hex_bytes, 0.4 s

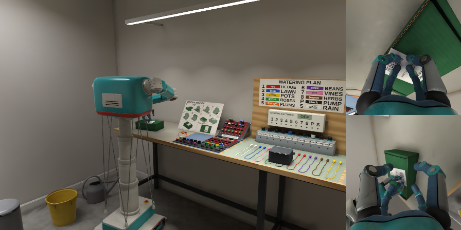R -220 455 2208, 35 72 60, -86 50 -10, 59, tips 0 -36 123, 37 0 124, 0 36 123, -37 0 123. L -261 521 2336, 1 100 0, -83 1 56, 21, tips 0 17 123, 16 0 122, 0 -17 123, -17 0 123. Base. Camera 1454, 0 20 98, 100 2 0

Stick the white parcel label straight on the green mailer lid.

8008008008008008008698008008008008008008008008008008008007FF80274E800800800D60800800800800800800800800800800800800800800800
